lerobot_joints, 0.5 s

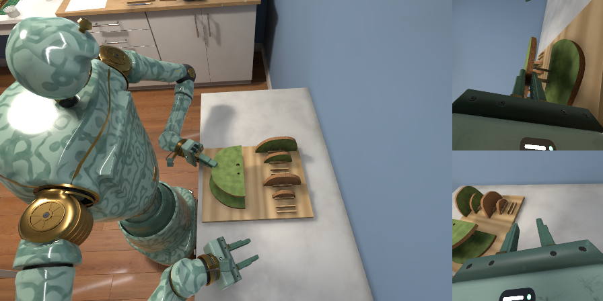R joints 87 85 -110 134 9 -34 -91, 469 -281 153, 80 34 -49, 39 -92 0, 36. L joints 56 37 -114 128 -37 -84 -143, 370 17 114, 82 -57 -2, -3 0 -100, 11. Torso joints 309. Base. Camera 430 -378 855, -2 52 -85, 100 -4 -4
{"right_j1.pos": 87.3, "right_j2.pos": 84.8, "right_j3.pos": -109.7, "right_j4.pos": 134.4, "right_j5.pos": 9.3, "right_j6.pos": -34.5, "right_j7.pos": -91.4, "right_grip.pos": 33, "left_j1.pos": 55.7, "left_j2.pos": 36.7, "left_j3.pos": -114.2, "left_j4.pos": 128.1, "left_j5.pos": -37.1, "left_j6.pos": -84.3, "left_j7.pos": -143.4, "left_grip.pos": 10, "t1.pos": 308.9, "forward.pos": 0.0, "left.pos": 0.0, "turn_left.pos": 0.0}

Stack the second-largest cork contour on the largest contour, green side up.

{"right_j1.pos": 87.3, "right_j2.pos": 84.8, "right_j3.pos": -109.7, "right_j4.pos": 134.4, "right_j5.pos": 9.3, "right_j6.pos": -34.5, "right_j7.pos": -91.4, "right_grip.pos": 33, "left_j1.pos": 54.6, "left_j2.pos": 36.1, "left_j3.pos": -114.5, "left_j4.pos": 125.0, "left_j5.pos": -38.9, "left_j6.pos": -83.8, "left_j7.pos": -141.6, "left_grip.pos": 0, "t1.pos": 309.0, "forward.pos": 0.0, "left.pos": 0.0, "turn_left.pos": 0.0}
